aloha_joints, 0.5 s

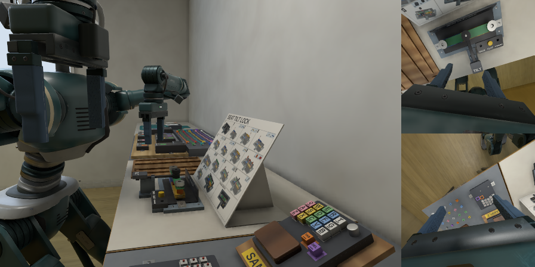R joints 10 121 3 102 123 -97 12, 334 -448 298, 0 0 -100, 0 100 0, 110. L joints 102 31 -80 128 108 -96 -95, 290 72 191, 0 -1 -100, -24 -97 0, 70. Torso joints 344. Base. Camera 518 -736 332, -9 99 -15, 100 9 1
[1.788, 0.534, -1.399, 2.238, 1.890, -1.667, -1.652, 0.64, 0.183, 2.110, 0.055, 1.787, 2.147, -1.685, 0.215, 1.00, 0.344, 0.000, 0.000, 0.000]

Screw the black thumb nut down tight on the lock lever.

done
